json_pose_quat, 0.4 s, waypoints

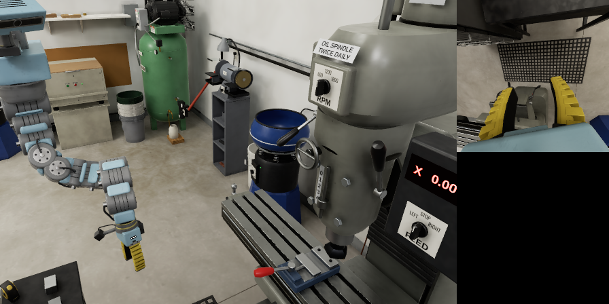R 638 197 1042, 19 1 -98, -97 -18 -19, 62. Base. Camera 1472 69 1869, -77 44 -47, 49 87 1
{"arm": {"position": [0.638, 0.197, 1.042], "rotation": [0.065, -0.764, 0.638, -0.072], "gripper": 0.062}, "base": [0.000, 0.000, 0.000]}

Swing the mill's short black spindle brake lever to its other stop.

{"arm": {"position": [0.688, 0.167, 1.190], "rotation": [0.219, -0.619, 0.747, -0.108]}}
